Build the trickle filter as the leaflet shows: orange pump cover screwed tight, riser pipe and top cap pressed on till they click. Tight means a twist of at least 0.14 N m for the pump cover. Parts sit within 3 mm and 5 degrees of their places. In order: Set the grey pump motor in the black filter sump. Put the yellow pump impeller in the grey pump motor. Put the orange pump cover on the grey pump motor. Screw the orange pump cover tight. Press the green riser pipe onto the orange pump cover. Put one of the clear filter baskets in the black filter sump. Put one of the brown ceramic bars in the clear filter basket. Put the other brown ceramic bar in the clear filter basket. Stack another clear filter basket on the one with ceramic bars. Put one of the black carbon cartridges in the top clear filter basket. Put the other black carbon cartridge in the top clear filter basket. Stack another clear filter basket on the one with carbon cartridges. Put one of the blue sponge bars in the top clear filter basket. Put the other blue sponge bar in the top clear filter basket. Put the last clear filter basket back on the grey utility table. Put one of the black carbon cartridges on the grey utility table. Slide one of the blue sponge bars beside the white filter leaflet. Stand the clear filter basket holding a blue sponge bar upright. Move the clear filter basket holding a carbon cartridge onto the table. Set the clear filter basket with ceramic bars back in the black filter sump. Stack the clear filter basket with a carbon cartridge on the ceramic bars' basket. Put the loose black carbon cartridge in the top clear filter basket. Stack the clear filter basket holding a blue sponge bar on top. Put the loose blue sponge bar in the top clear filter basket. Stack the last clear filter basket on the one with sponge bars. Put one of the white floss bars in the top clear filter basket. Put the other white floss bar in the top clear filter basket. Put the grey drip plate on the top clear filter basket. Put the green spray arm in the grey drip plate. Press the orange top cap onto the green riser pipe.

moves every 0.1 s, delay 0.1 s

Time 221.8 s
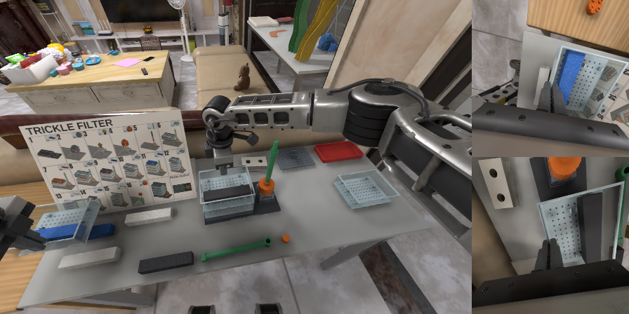C548 R492609334500600500519500402003e557537307 L388609279500600500482500598003e374519217

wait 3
R500501500500500501515
R500501500500500501513
hold
hold
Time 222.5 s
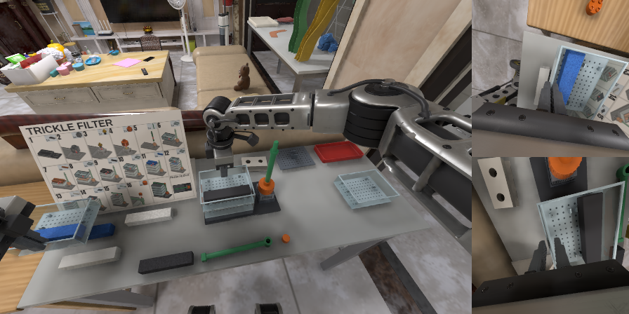C548 R492610334499600500519500402016e557537307 L388609279500600500482500598003e374519217

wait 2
R500495500
R500487500
R500476500
R499470498
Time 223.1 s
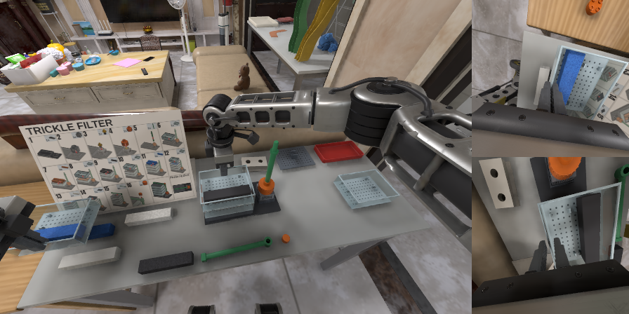C548 R492607334499600500519500402016e557536307 L388609279500600500482500598003e374519217

R497474493
R493483486500500499523
R488492476
R482497466
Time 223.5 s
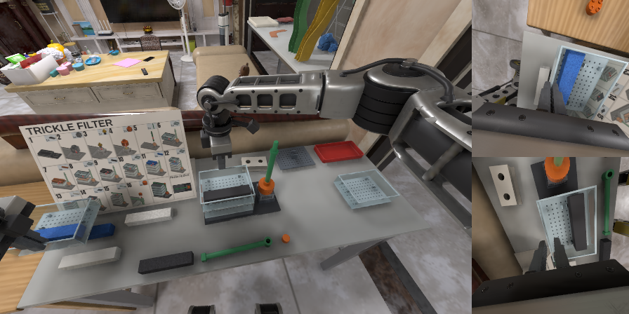C548 R491597332499600500519500402016e558530308 L388609279500600500482500598003e374519217

R478500459
R477500456
R476500454
R476501455500501500500
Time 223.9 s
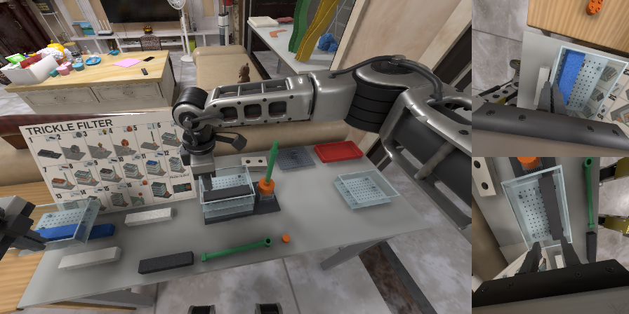C548 R482596314500600500519500402039e553529307 L388609279500600500482500598003e374519217

R476503455
R477506455
R478515458
R480526462
